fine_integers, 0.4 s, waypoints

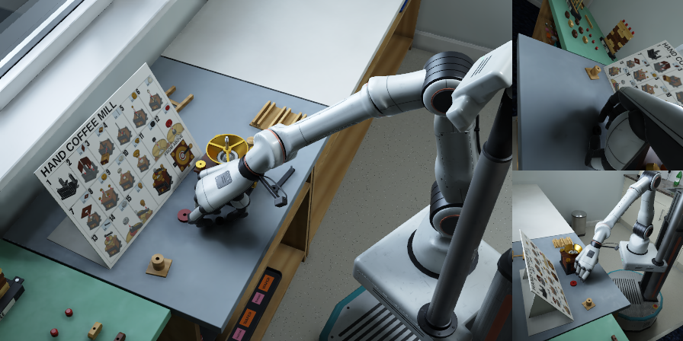R 461 380 1, 16 -7 -98, 40 92 0, 18, tips 24 39 155, 24 95 156, 9 62 106, -14 57 94, -31 56 85. Base. Camera -442 979 1389, 52 -42 -74, -63 -78 -1
46132,38038,60,6092,29074,-488,1826,2401,3865,15492,2425,9477,15626,878,6167,10552,-1383,5693,9413,-3053,5561,8502,0,0,0

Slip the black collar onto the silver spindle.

46167,38053,-267,5949,29016,-530,1828,2334,3864,15435,2420,9475,15627,876,6175,10571,-1389,5696,9419,-3027,5562,8513,-3,-4,1
